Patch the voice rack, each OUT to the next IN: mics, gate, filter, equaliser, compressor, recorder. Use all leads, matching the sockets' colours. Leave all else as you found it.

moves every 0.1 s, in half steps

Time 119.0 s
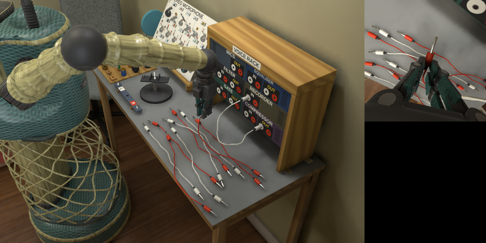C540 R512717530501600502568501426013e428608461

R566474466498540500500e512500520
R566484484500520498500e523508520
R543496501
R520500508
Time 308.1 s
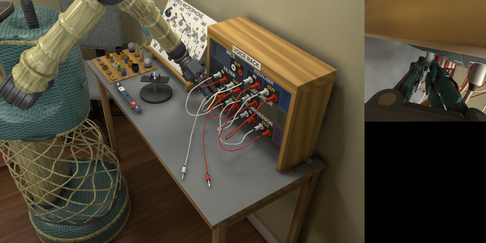C540 R518717562561559448531421447013e437592528

R501498504
hold
hold
R500500502500500500500
hold
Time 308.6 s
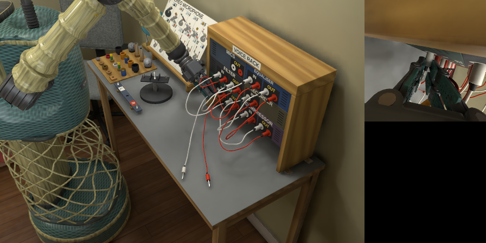C540 R518717562562559448531421447013e437592528

hold
hold
R500500500
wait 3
R500498502500498500510
R501496504502498500508
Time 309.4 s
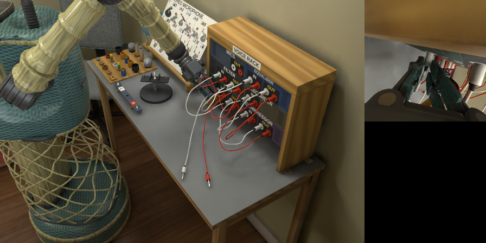C540 R518717562562559448531421447016e436592528

R495492507
R484484514
R465468526
R442452537500500500506e461464508
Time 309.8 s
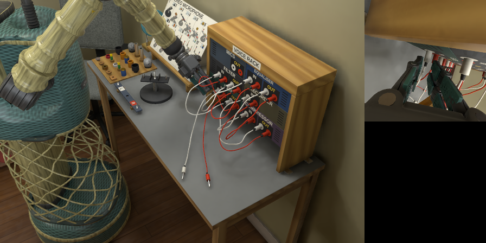C540 R513712566562559449531421447021e433589529

R414442530e445452501
R393444515502506502500e435446493
R381458486508524507500e444454479
R380476462515546511500e460468464
